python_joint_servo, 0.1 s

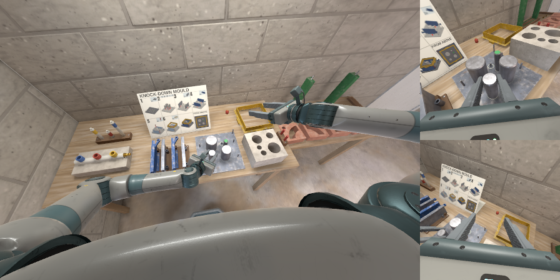R joints 63 80 -86 135 23 -36 -120, 563 -313 1138, 74 35 -57, 42 -91 0, 84. L joints 34 23 -92 111 -17 -59 -110, 489 -81 892, 66 -48 -57, -59 -81 0, 41. Torso joints 906. Base. Head -9 57. Camera 123 -13 1617, 53 -8 -84, -15 -99 0
right.servo_j([1.097, 1.401, -1.509, 2.354, 0.401, -0.631, -2.087])
right.gripper.move(0.084)
left.servo_j([0.596, 0.409, -1.599, 1.942, -0.293, -1.036, -1.921])
left.gripper.move(0.041)
torso.move(0.906)
base.move(0.000, 0.000, 0.000)
head.move(-0.152, 0.998)

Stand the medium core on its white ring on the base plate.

right.servo_j([1.097, 1.401, -1.509, 2.354, 0.401, -0.630, -2.087])
left.servo_j([0.587, 0.409, -1.600, 1.921, -0.310, -1.016, -1.911])
left.gripper.move(0.031)
head.move(-0.150, 0.997)
